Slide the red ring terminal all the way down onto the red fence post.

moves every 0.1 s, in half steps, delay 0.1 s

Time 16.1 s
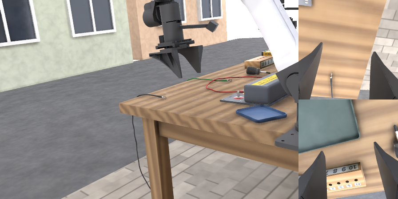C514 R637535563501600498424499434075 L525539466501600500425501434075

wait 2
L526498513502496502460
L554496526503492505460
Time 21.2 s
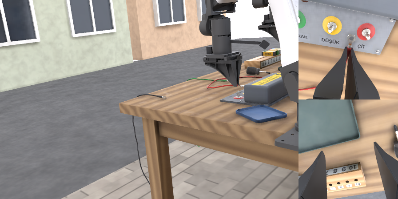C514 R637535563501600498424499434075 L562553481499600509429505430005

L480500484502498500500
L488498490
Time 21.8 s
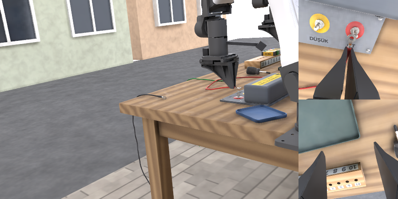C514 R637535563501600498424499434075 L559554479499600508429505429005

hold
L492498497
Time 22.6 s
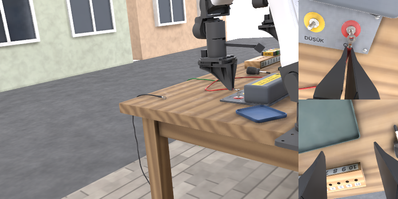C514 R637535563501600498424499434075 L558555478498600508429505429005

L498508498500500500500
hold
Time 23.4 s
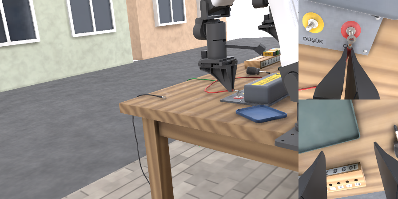C514 R637535563501600498424499434075 L558555478497599510429505429005

L502482502518500515500
L504490499
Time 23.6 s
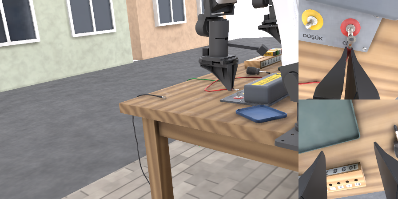C514 R637535563501600498424499434075 L557554478492599515430505429005

L505496497
L505504497502500500500
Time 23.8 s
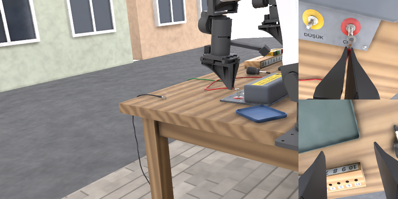C514 R637535563501600498424499434075 L558553478489598518429505430005

L502508498498500500500
L504508501
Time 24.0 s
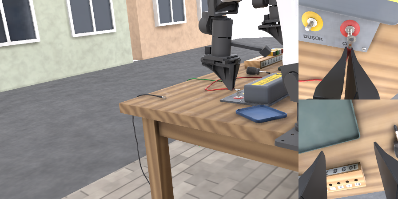C514 R637535563501600498424499434075 L558554477490598518429505430005

L504510503
L502512502
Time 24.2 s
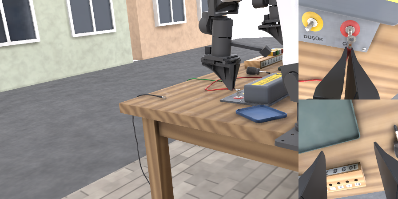C514 R637535563501600498424499434075 L558554477490598518429505430005

L500516500
hold
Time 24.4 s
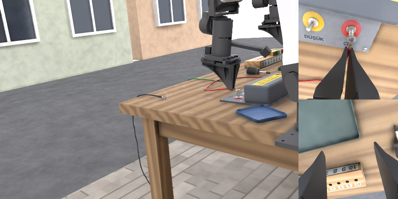C514 R637535563501600498424499434075 L558554478490598518429505430005

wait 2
L502500498500500500500
L504490501502500500500
hold
L504496499
L502506498
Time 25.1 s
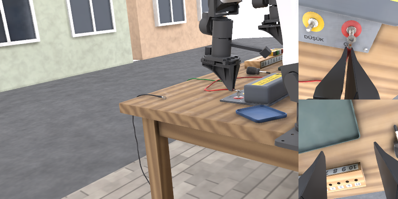C514 R637535563501600498424499434075 L558554478490598518429505430005

L501514496500500500500
hold
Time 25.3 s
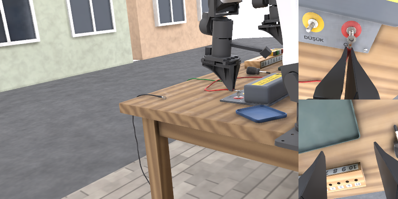C514 R637535563501600498424499434075 L558555478490598518429505430005

L501508496498500502500
hold
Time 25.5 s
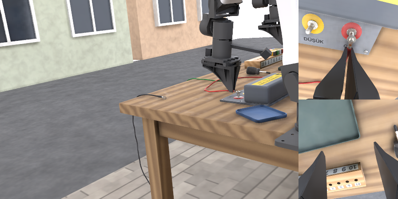C514 R637535563501600498424499434075 L558556478490598518429506430005

hold
L500506498502500502500
L502510500
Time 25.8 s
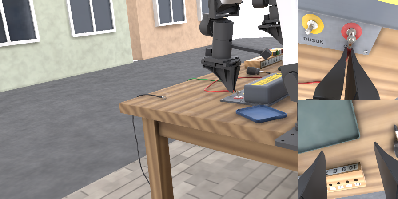C514 R637535563501600498424499434075 L559556478490598518429506430005

L502520498
L500526498500500502500
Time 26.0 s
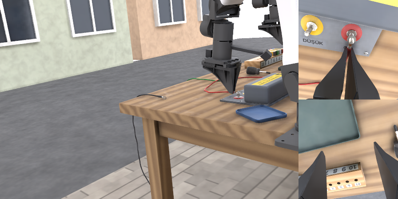C514 R637535563501600498424499434075 L559557478489598519429506430005

L501530496498500502500
L503528496496500499500
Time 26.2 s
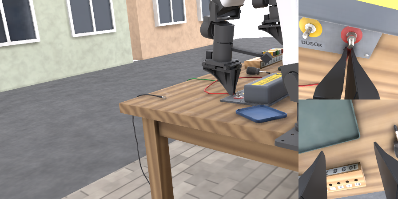C514 R637535563501600498424499434075 L559558478489597519429506430005

L503522494
hold
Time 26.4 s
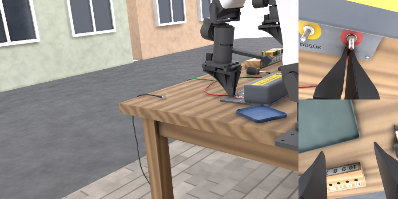C514 R637535563501600498424499434075 L559559478489598519429506430005

hold
L501518494496500499511
hold
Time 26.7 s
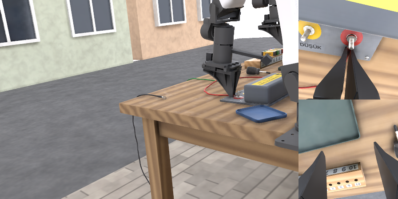C514 R637535563501600498424499434075 L559559478489598519429506430005

hold
L500518490
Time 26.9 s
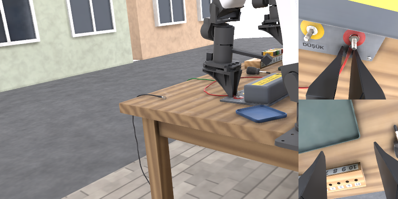C514 R637535563501600498424499434075 L559559478490597520429507430016

L500500486492500501514
L504466478489500496500
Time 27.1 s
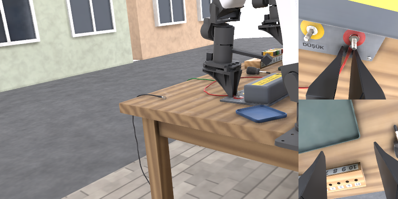C514 R637535563501600498424499434075 L559559479491597521429508430027

L503438472481500493500
L502416486482502489500
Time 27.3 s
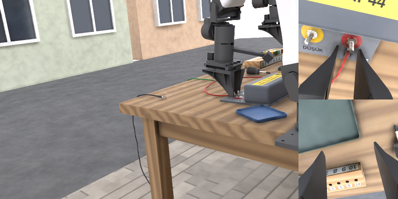C514 R637535563501600498424499434075 L560557476492599515429505430030

L495420503486502489500
L491442515491500492500
